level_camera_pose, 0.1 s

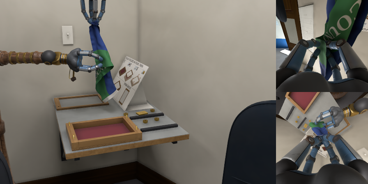R -233 58 1507, 0 100 0, -35 0 94, 0, tips 0 -5 179, 13 4 180, 3 12 177, -12 1 180. L -206 277 1501, 100 7 -3, -3 76 65, 24, tips 0 22 179, 21 0 178, 0 -21 178, -21 0 179. Base. Camera 587, 0 29 96, 100 -1 0
R442514627500600500465500594000t500500500i500500500m500500500r500500500 L449569625600507497497576565024t500500500i500500500m500500500r500500500 B500500500

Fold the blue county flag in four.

Rt500523485i465496475m497472480r536499474 Lr500500499
